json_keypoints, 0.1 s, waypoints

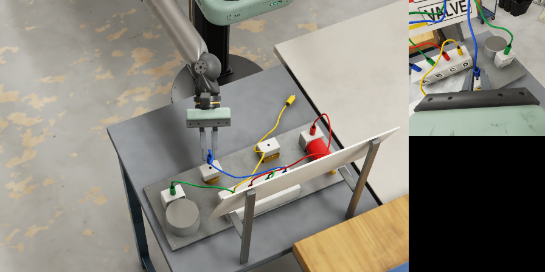R 674 -355 104, 75 -29 -59, -35 -94 0, 14. Camera 1526 -732 1566, -52 22 -83, 40 92 0
{"arm": {"points": [583.6, -320.4, 174.8, 680.0, -338.9, 103.8, 668.2, -370.3, 103.8]}}

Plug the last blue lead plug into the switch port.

{"arm": {"points": [583.9, -319.1, 170.2, 677.6, -343.8, 98.7, 670.6, -362.5, 98.8]}}
